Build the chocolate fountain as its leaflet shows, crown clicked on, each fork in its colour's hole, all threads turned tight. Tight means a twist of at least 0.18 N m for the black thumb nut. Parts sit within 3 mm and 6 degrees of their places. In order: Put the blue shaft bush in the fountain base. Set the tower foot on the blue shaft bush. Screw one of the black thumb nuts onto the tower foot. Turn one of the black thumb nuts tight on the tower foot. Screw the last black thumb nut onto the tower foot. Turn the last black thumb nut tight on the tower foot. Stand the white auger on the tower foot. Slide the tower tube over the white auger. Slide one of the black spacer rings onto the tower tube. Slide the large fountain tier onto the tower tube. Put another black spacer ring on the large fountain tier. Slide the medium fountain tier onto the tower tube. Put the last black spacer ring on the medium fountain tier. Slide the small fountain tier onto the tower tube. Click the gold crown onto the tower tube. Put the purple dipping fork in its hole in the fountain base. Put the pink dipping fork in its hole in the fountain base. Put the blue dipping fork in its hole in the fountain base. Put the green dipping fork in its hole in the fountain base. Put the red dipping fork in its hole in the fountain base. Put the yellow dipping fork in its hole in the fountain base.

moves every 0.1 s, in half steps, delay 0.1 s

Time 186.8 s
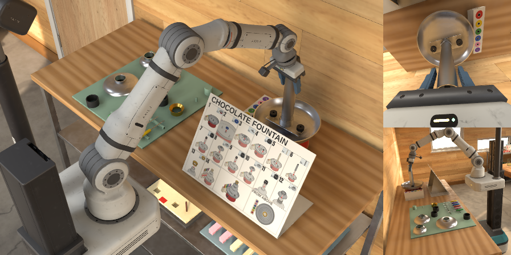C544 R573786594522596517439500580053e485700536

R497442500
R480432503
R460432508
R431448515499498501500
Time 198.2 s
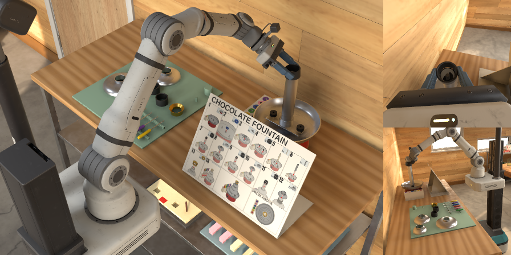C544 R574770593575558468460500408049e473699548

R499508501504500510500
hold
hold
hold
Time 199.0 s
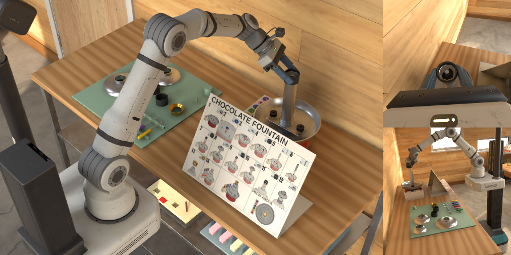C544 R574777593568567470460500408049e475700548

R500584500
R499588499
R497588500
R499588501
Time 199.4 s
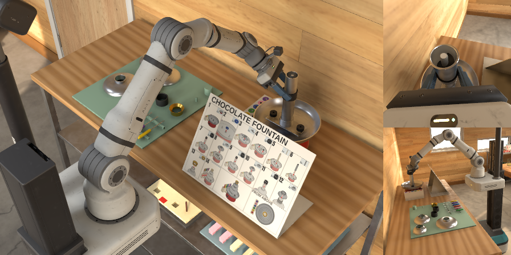C544 R574795593568567470460499408049e479706552

R500584500
R499576499
R499558499
R499538501
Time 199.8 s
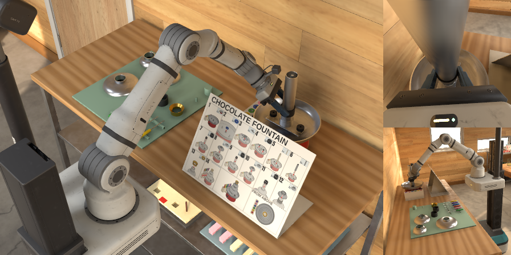C544 R574813593568567470460499408049e484714557

R499520501
R499510499501500501500
hold
hold
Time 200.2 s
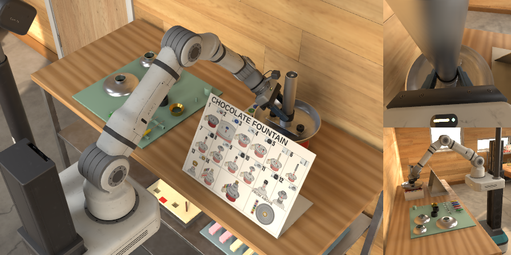C544 R574817593568567471460500408049e485717559

R500500500500500500500
hold
hold
hold
R500500500500500500512
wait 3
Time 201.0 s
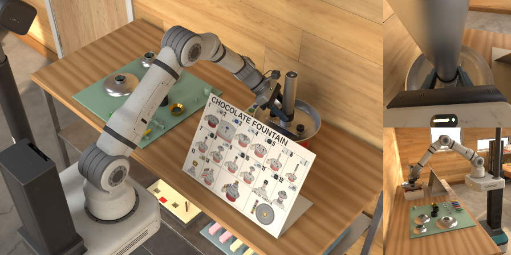C544 R574817593568567471461500408055e485717559

hold
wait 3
R493494501
R484488504
R469478514
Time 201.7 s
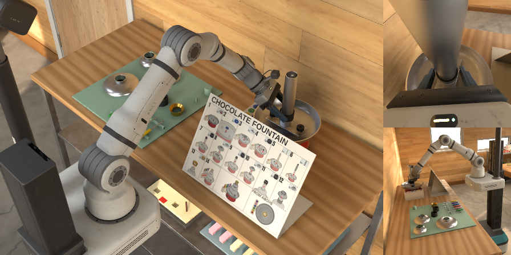C544 R573817593568567471461500408061e485717558

R450470524
R429470537
R412478545500498500500
R399490555500494500500
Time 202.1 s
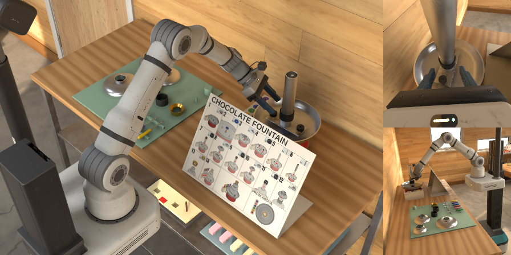C544 R560810599568567471461500408061e478712560

R392502559500490500505
R391508563500486500500
R391510563500482500500
R391510563501482501500
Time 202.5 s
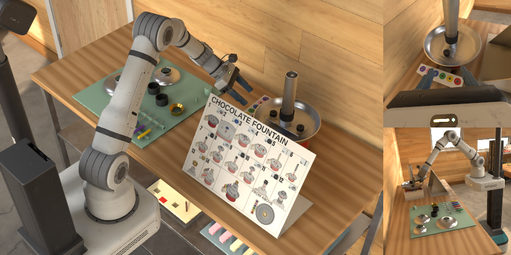C544 R537811612571567477469500405066e465708565

R390512565501482501500
R390512565499480501500
R390514565499480501500
R390514565500480500500
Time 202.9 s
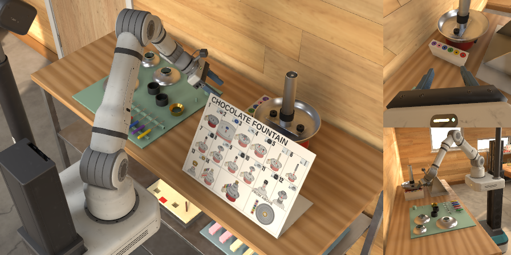C544 R512813626573567488484500401066e452708570

R390514565500480500500
R390514565501480501500
R390514565501480501500
R391512563500480500500
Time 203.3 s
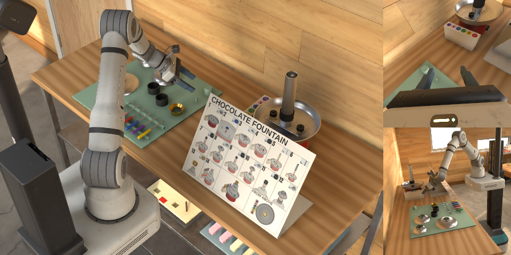C544 R488817640574567499499500400066e439710575

R390514565500480500500
R390514565500480500500
R390514565500480500500
R390514565501480501500
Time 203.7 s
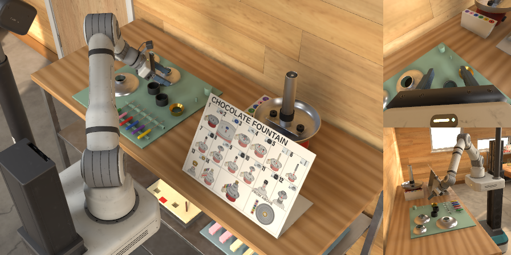C544 R463820654574567510514500401066e425716580

R391516563501482501500
R390516562500486500500
R390518562500490500500
R394524561
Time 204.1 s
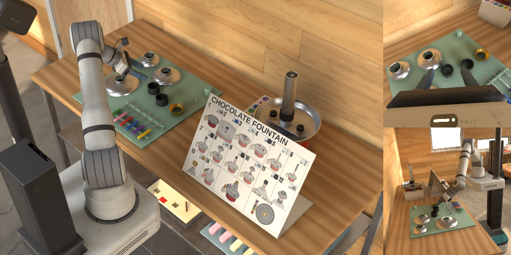C544 R439823668572567519525500403066e413725584

R402528555
R419530544
R441530534
R466522520
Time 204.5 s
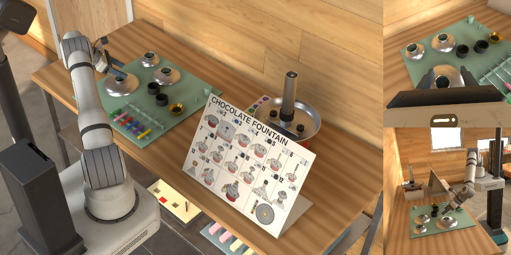C544 R419829679572567519526500403066e401742590

R486516508
hold
hold
hold
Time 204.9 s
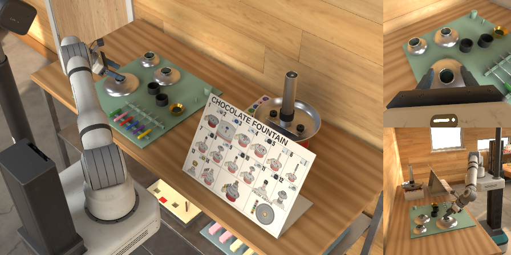C544 R415832680572567520526500404066e399749591

hold
hold
R501504501
R500508503
R500518506
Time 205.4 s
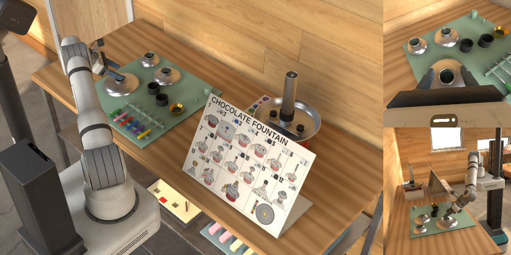C544 R416833681572567520526500404066e399749591

R500524506
R501528501
R500526500
R500518500
